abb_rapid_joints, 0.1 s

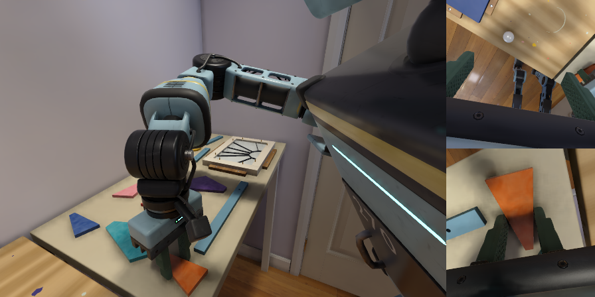R joints 136 21 -109 114 -82 72 -61, 417 -52 18, 0 0 -100, 49 87 0, 33. L joints 152 36 -95 86 -65 105 -128, 523 207 272, 0 0 -100, 0 -100 0, 110. Torso joints 352. Base. Camera 306 192 336, 9 -92 -37, -100 -9 -1
T_ROB_R: MoveAbsJ [135.9,21.3,-109.1,114.4,-82.3,71.9,-61.1], vmax, fine, tool0;
T_ROB_R: g_MoveTo 33.5;
T_ROB_L: MoveAbsJ [152.1,35.9,-95.2,85.9,-65.4,104.6,-127.8], vmax, fine, tool0;
T_ROB_L: g_MoveTo 110.0;
Set_torso [352.5];
Set_base [0.0,0.0,0.0];

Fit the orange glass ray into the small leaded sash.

T_ROB_R: MoveAbsJ [137.0,21.6,-107.9,114.5,-80.6,73.1,-61.5], vmax, fine, tool0;
T_ROB_R: g_MoveTo 28.6;
T_ROB_L: MoveAbsJ [152.1,35.9,-95.2,86.0,-65.4,104.6,-127.8], vmax, fine, tool0;
Set_base [-0.2,0.2,0.0];
